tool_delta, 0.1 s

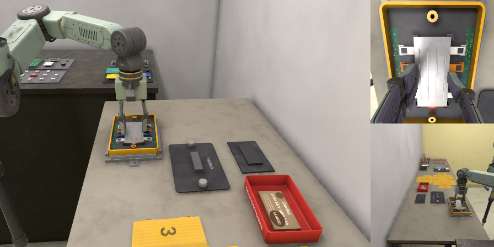R -139 410 740, 0 100 0, 99 0 14, 47. Base. Camera 459, 2 47 88, 100 -3 0

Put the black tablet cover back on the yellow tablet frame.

R492509486500500500490 B500500500
